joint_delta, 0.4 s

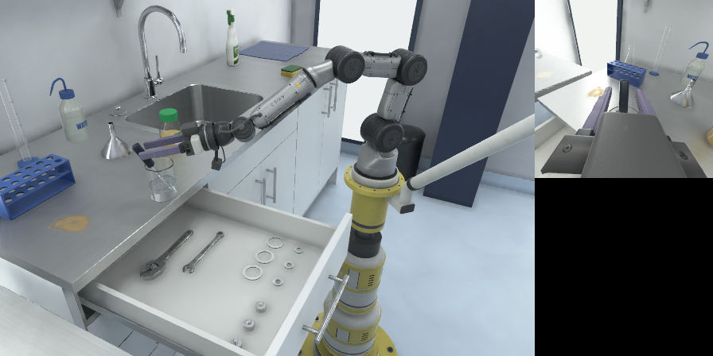R joints -3 -13 87 49 -137 26 144, 630 -38 278, 95 -25 -20, -26 -97 0, 44. Camera 626 878 733, -27 -81 -52, -95 31 0

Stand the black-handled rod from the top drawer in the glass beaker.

R463340501689522543498530
